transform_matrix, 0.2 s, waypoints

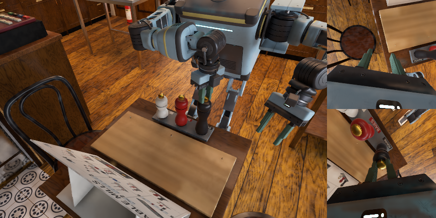R 445 100 959, 0 0 -100, -91 41 0, 24. L 503 337 946, 43 -21 -88, -43 -90 0, 50. Base. Camera 1007 301 1430, -61 -43 -66, -54 84 -5
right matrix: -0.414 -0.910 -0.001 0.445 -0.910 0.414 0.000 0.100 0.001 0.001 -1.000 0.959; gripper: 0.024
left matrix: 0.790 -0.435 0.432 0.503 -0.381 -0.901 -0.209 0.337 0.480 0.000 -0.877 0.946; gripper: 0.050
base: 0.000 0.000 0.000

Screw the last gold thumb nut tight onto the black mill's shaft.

right matrix: -0.778 -0.629 -0.001 0.445 -0.629 0.778 0.000 0.100 0.001 0.000 -1.000 0.959; gripper: 0.008
